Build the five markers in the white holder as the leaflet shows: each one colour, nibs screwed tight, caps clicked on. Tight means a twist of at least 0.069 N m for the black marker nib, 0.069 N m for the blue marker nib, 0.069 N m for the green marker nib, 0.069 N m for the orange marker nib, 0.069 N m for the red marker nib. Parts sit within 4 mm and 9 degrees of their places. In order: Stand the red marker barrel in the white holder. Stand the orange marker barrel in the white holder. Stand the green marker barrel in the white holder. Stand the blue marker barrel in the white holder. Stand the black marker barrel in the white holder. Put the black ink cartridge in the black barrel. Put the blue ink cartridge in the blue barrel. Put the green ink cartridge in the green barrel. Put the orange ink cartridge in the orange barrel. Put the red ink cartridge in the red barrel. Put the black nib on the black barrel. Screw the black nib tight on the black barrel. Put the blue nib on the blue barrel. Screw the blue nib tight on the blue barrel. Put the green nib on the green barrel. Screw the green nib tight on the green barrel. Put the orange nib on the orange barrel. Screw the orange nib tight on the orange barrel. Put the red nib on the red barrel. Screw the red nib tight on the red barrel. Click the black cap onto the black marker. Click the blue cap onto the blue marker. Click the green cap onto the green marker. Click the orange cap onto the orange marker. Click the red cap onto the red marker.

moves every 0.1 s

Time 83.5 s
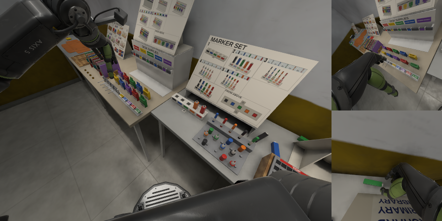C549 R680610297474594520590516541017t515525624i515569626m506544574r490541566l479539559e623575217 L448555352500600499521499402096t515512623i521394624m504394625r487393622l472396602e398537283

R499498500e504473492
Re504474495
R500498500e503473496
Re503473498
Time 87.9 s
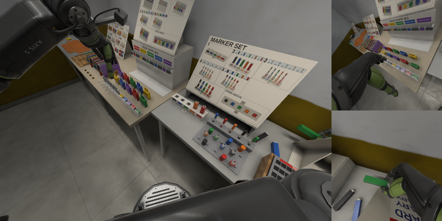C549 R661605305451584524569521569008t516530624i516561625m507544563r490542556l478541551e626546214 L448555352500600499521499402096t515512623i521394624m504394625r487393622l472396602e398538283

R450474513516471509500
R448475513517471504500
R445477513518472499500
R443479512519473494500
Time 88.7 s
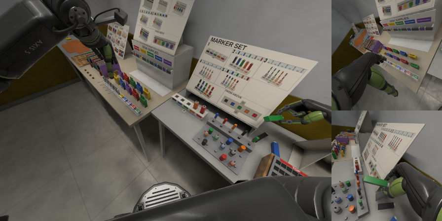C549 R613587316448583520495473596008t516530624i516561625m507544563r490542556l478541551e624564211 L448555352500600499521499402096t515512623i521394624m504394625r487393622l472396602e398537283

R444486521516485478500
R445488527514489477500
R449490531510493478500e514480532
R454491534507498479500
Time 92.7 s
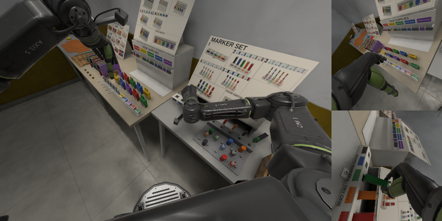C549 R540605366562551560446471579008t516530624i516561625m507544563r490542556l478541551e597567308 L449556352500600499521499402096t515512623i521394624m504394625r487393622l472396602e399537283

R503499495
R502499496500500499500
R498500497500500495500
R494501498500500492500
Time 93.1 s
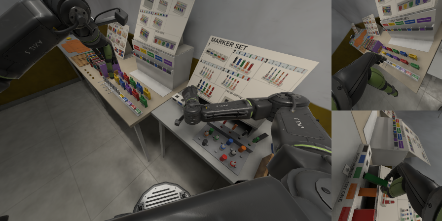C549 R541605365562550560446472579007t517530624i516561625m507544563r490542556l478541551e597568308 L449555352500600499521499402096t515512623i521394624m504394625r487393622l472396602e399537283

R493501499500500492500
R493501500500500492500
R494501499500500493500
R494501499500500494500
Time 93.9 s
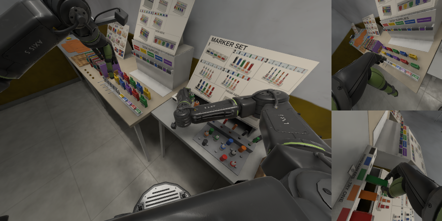C549 R535606365572535560441485579008t516531624i516561625m507545563r490543556l478541551e588568313 L449555352500600499521499402096t515512623i521394624m504394625r487393622l472396602e399537283

R495503499500500496500
R496503499500500498500
R499504499500500499500
R500505499
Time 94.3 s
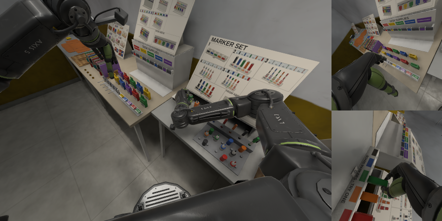C549 R534608365573532560440487579008t516531624i516561625m507545563r490543556l478541551e586569314 L449555352500600499521499402096t515512623i521394624m504394625r487393622l472396602e399537283

R500505499
R500505499
R500504499
R500504499
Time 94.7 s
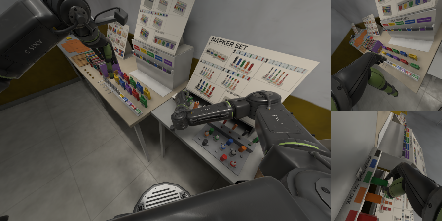C549 R534610365573532560440487579008t516531624i516561625m507545563r490543556l478541551e585571314 L449555352500600499521499402096t515512623i521394624m504394625r487393622l472396602e399537283

R500505499
R500504499
hold
hold
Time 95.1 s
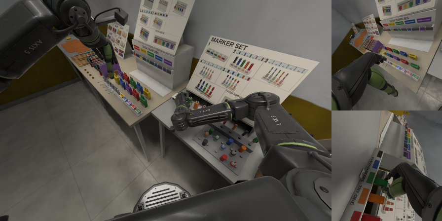C549 R534613365573532560440487579008t516531624i516561625m507545563r490543556l478541551e585572314 L449555352500600499521499402096t515512623i521394624m504394625r487393622l472396602e399537283

R500499499t500512497i501488497
Rt500506499i501494499
Rt500499500i501500500
R500499499t500497500i500502500
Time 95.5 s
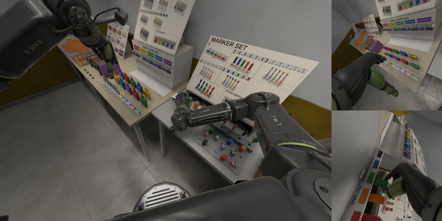C549 R534613365573532560440487579008t515530624i516562626m507545563r490543556l478541551e585572314 L449555352500600499521499402096t515512623i521394624m504394625r487393622l472396602e399537283

Rt500496500i500504499
Rt500495500i499506499m500499503r500499502l500499502
Rt500497500r500497504l501497503
Rm500498507r500498506l501498505
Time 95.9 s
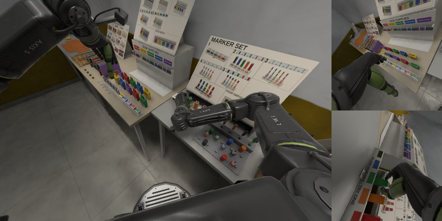C549 R534613365573532560440487579016t515525624i515568625m507544565r490541558l478540553e585572314 L449555352500600499521499402096t515512623i521394624m504394625r487393622l472396602e399537283

Rm500499507r500499504
R500492497499500501500m499500506l500500503
R500482495498501503500m499501504r500500502
R508474491493504508500m500500502r500500502l500500502
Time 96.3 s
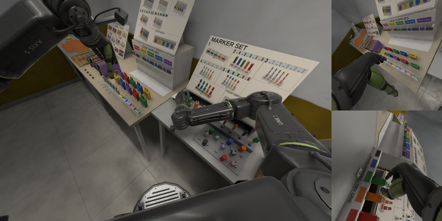C549 R534609364573535559441487580017t515525624i515569625m506543572r490540563l478539557e586570314 L449555352500600499521499402096t515512623i521394624m504394625r487393622l472396602e399537283

R521470484486506515500t500499500i500501500m500500502r500500502e530479489
R536472477481507520500r500500502l501500502e546475477
R547478472477507523500r500500502e559476461
R553485470476504524500
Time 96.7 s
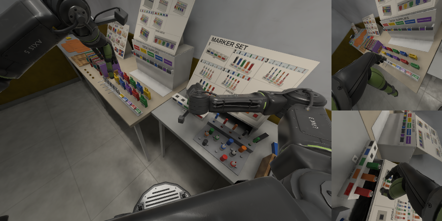C549 R548599354563567538452496588018t515524624i515570625m506543574r490540565l479539559e605561303 L449555352500600499521499402096t515512623i521394624m504394625r487393622l472396602e399537282

R555492469478499522500
R553498467483493519500
R550503466488487515500
R547504464492485513500
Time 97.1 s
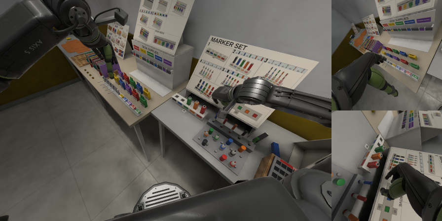C549 R570599340538590521444504582018t515524624i515570625m506543574r490540566l479539560e629552267 L448555352500600499521499402096t515512623i521394624m504394625r487393622l472396602e398537283

R546502459496487513500e513483402
R545499457497492513500e501487408
R545496456496499514500e490489420
R546494456493504514500e485494432
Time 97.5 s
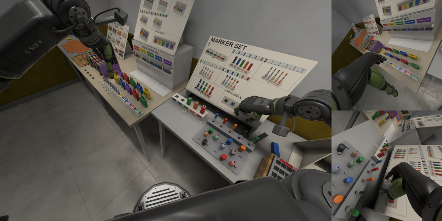C549 R587599324519596521434497575018t515524624i515570625m506543574r490540566l479539560e630546228 L448555352500600499521499402096t515512623i521394624m504394625r487393622l472396602e398538283

R548495457490506514500e484504446
R550499462485504514500e490508472
R553508470480498512500
R553517482476490510500
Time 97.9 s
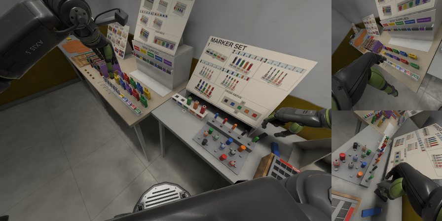C549 R611599305498600499439499579018t515524624i515570625m506543574r490540566l479539560e626548214 L448555353500600499521499402096t515512623i521394624m504394625r487393622l472396602e399538284

R548526496474482508500
R538531506475479506500
R527532508479480503500
R516527504485484501500
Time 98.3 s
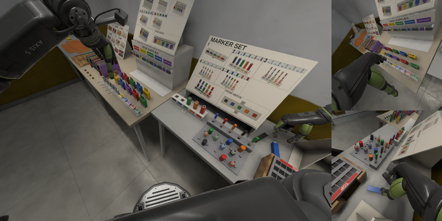C549 R627612304493593464419515557018t515524624i515570625m506543574r490540566l479539560e631549240 L448556352500600499521499402096t515512623i521394624m504394625r487393622l472396602e398537283

R507519499491491500500
R502511496496496499500
hold
hold
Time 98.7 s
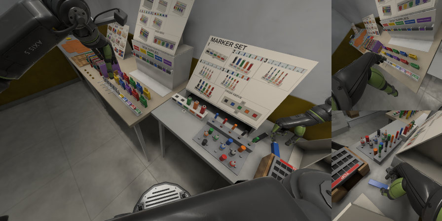C549 R630617303496590456414520548018t515524624i515570625m506543574r490540566l479539560e632550248 L448555352500600499521499402096t515512623i521394624m504394625r487393622l472396602e398538283

hold
hold
hold
hold
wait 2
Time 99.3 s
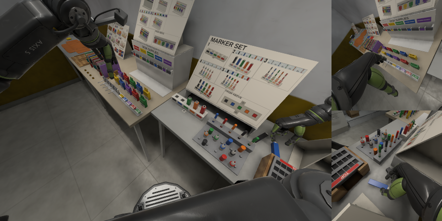C549 R630617303496590456414520548018t515524624i515570625m506543574r490540566l479539560e632550248 L448556352500600499521499402096t515512623i521394624m504394625r487393622l472396602e398538283

R499499499
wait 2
R501509499
R503519498
R502520498
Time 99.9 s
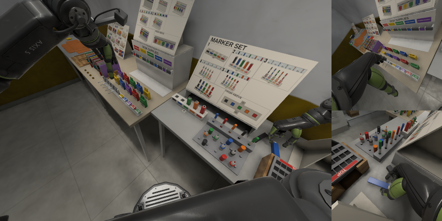C549 R631623303496590456414520548018t515524624i515570625m506543574r490540566l479539560e632550250 L448556352500600499521499402096t515512623i521394624m504394625r487393622l472396602e398538283

R501516497500499500500t500504500i500496500
R500509497
R499503498t500504500
R499500498t500504500i500496500
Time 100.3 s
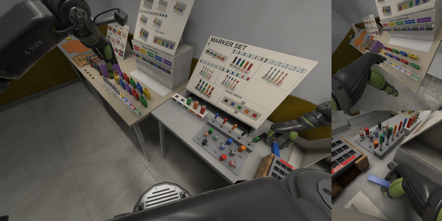C549 R631627303496589455414520547012t515528624i515567625m506543574r490540566l479539560e631551252 L448556352500600499521499402096t515512623i521394624m504394625r487393622l472396602e398538283

Ri500496500
Rt500503500i500496500
Rt500503500i500496500
Rt499500500i500499500
Rt500505499i501495499m500500499r500500499l500501499
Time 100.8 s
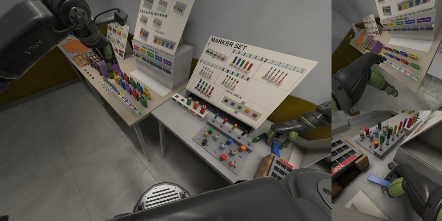C549 R631627302496589455414520547009t515530624i515564626m506543574r490540566l479539560e632551251 L448556352500600499521499402096t515512623i521394624m504394625r487393622l472396602e398538283

R499497499500501500500t500510497i501490497m500500497r500500497l500500497
R497489501500502500500t501512496i501488496
R494478502502505499500m500500497r500500497l501500497
R490466500504512499500t501512497i502487496m500500497r500500497l501501497
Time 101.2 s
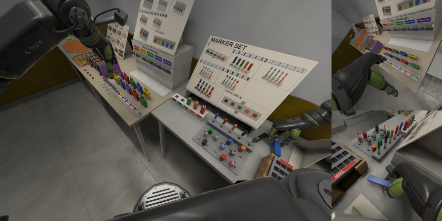C549 R629621303494590458417520553006t515532624i515562625m506544571r490540562l479539556e632550248 L448556352500600499521499402096t515512623i521394624m504394625r487393622l472396602e398538283

R486456497506519499500m500500497
R480449495510525499500m500500497r500500497l500500498e495494444
R473448495513528499500i502488496m500500497l500500498
R464452502515523498500m500500497r500501497l500500498
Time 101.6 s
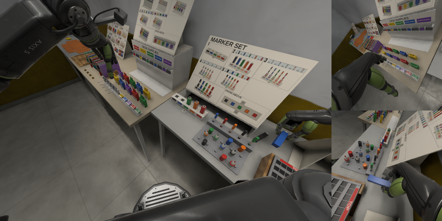C549 R619599304484596478443510582006t515532624i515562625m506544567r490540559l479540553e629546226 L448555352500600499521499402096t515512623i521394624m504394625r487393622l472396602e398537283

R457461512517515498500
R452472522517505498500m500500497r500501498l500501499
R451481529515496497500
R451488533514491495500
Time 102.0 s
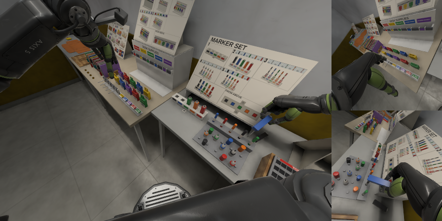C549 R599588315488599502446492584006t515532624i515562625m506544564r490541557l478541552e628546220 L448555352500600499521499402096t515512623i521394624m504394625r487393622l472396602e399537283

R452492535514489494500m500501499r500501499l500501499
R451495536513489493500
R452497536511490493500
R451498537510492492500r499501499
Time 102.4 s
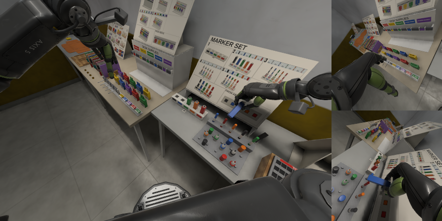C549 R578586332497598519432484572007t515532624i515562625m507545563r490542556l478541551e631546237 L448555352500600499521499402096t515512623i521394624m504394625r487393622l472396602e398537283

R452499537509495490500
R452500537508501488500
R452500538507507487500
R451499539507513486500e470519587 Le500500500
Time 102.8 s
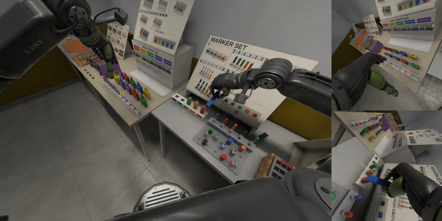C549 R557587349515595528432489573007t515532624i515562625m507545563r490543556l478542551e628552268 L448555352500600499521499402096t515512623i521394624m504394625r487393622l472396602e398537283

R451499538509518483500e455515590
R450500538512518480500
R449504536515516477500
R451514532518510474500
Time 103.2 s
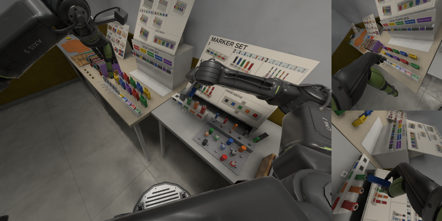C549 R536588366549578537448492585007t515532624i515562625m507545563r490543556l478542551e603558305 L448555352500600499521499402096t515512623i521394624m504394625r487393622l472396602e399537282

R457524527519503474500
R473531517515500480500
R490533507509499488500
R501525502504499494500e493510501
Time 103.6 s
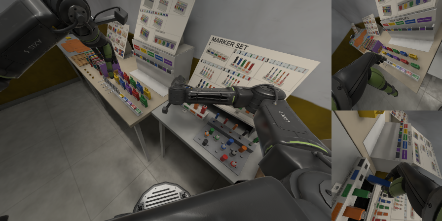C549 R527601373566556550446490583007t515532624i515562625m507545563r490543556l478542551e584566316 L449555352500600499521499402096t515512623i521394624m504394625r487393622l472396602e399537282

R503515500
R502506499
hold
hold
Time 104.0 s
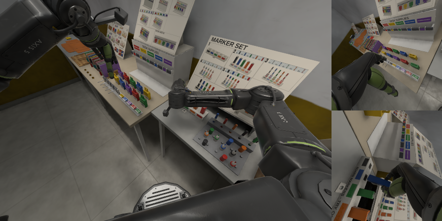C549 R527603373566555550445490583007t515532624i515562625m507545563r490543556l478542551e584567316 L449555352500600499521499402096t515512623i521394624m504394625r487393622l472396602e399537283

hold
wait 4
R501499500
hold
hold
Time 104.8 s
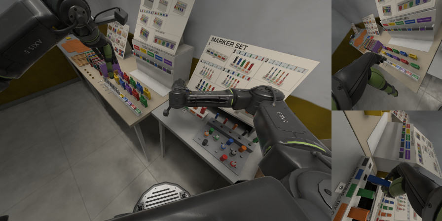C549 R528603373566555550445490583007t515532624i515562625m507545563r490543556l478542551e584567316 L449555352500600499521499402096t515512623i521394624m504394625r487393622l472396602e399537283

hold
R500500498
R500502498501499502500
R501503499501498503500t502512496
R501504499500498502500
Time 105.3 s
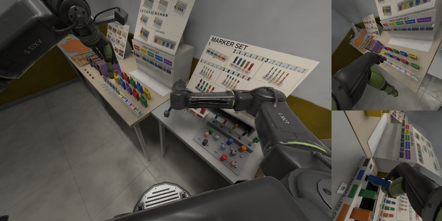C549 R528605373564557552444488582007t515532624i515562625m507545563r490543556l478542551e585568315 L449555352500600499521499402096t515512623i521394624m504394625r487393622l472396602e399537283

R500504499500498501500
R500502499
R502500501
R504500502
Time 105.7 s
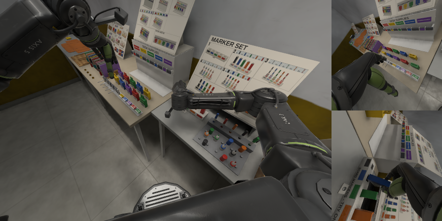C549 R528606373563557553443488581007t516532624i515562625m507545563r490543556l478542551e586568314 L449555352500600499521499402096t515512623i521394624m504394625r487393622l472396602e399537283

R505499500
R505499497
R502500496500500499500
R497501498500500495500
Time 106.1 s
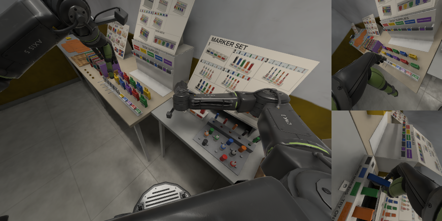C549 R530607373564556553443489581007t516532624i515562625m507545563r490543556l478542551e588568314 L449555352500600499521499402096t515512623i521394624m504394625r487393622l472396602e399537283

R494502499500500492500
R493502499500500492500
R494502499500500493500
R495502499500500494500
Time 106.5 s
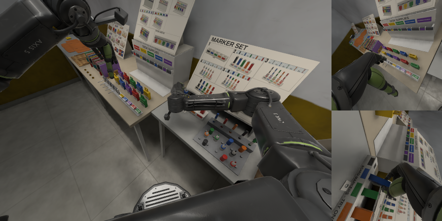C549 R527608373570548553442496581007t516532624i515562625m507545563r490543556l478542551e583569316 L449555352500600499521499402096t515512623i521394624m504394625r487393622l472396602e399537283

R495502499500500494500
R496503499500500495500
R496503499501500497500
R498504499
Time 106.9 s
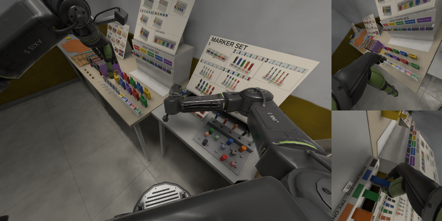C549 R526609373573544553442499581007t516532624i515562625m507545563r490543556l478542551e579570317 L449555352500600499521499402096t515512623i521394624m504394625r487393622l472396602e399537283

R499505499500500499500
R500505499
R500504499e498499501
R500504499
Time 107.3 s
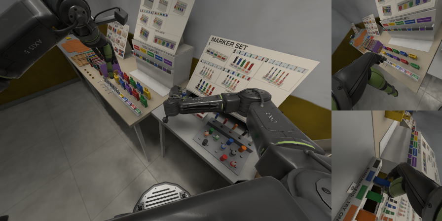C549 R526612373573543553442499581007t516532624i515562625m507545563r490543556l478542551e578570317 L449555352500600499521499402096t515512623i521394624m504394625r487393622l472396602e399537283

R500504499
R500505499t500512497
R500504499
R500503499
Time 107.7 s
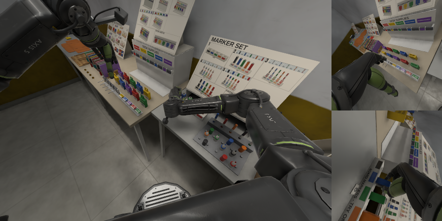C549 R526614373573543553442499581007t515532624i515562625m507545563r490543556l478542551e578571317 L449555352500600499521499402096t515512623i521394624m504394625r487393622l472396602e399537283

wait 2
Rt501509497i502491497
Rt500503499i500497499
Rt500499500i500501500
Rt500497500i500503500
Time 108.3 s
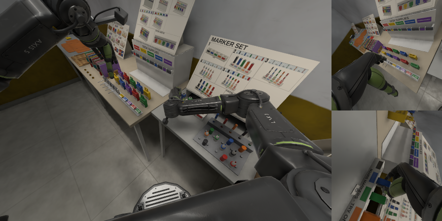C549 R526615373573543553442499581009t515531624i515564625m507545563r490543556l478542551e578572317 L449555352500600499521499402096t515512623i521394624m504394625r487393622l472396602e399537283

Rt500495500i500504500
hold
Rt500496500m500499503r500499502l500499502
Ri500501500m500499507r500499504l500499503
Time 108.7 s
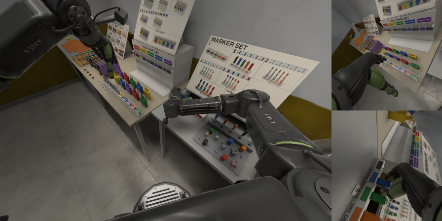C549 R526615373573543553442499581015t515526624i515568625m507544565r490542557l478541552e578572317 L449555352500600499521499402096t515512623i521394624m504394625r487393622l472396602e399537283

R499498498i500501500m500498507r501497505l501497504
R494496492498500502500m500500506r500499506l501499505
R490492485495501504500m500500505r500500504
R499484475489501509500m500501503r500501503l500500503
